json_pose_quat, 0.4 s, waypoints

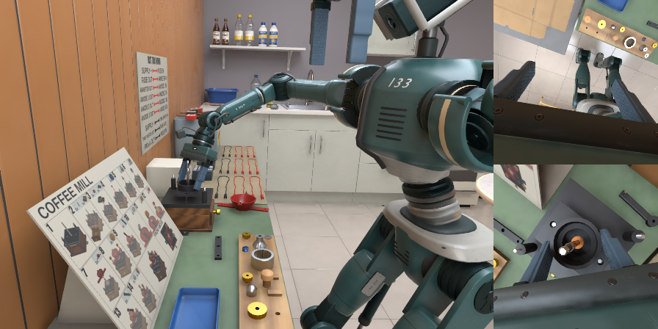R 541 -317 886, 34 31 -89, 67 -74 0, 66. L 350 261 1248, 0 0 -100, 0 -100 0, 110. Base. Camera 533 688 1224, -16 -95 -26, -99 16 3
{"right": {"position": [0.541, -0.317, 0.886], "rotation": [0.085, -0.908, -0.348, -0.218], "gripper": 0.066}, "left": {"position": [0.350, 0.261, 1.248], "rotation": [0.000, 1.000, 0.000, 0.000], "gripper": 0.110}, "base": [0.000, 0.000, 0.000]}

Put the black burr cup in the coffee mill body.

{"right": {"position": [0.540, -0.317, 0.878], "rotation": [0.085, -0.908, -0.348, -0.219], "gripper": 0.057}}
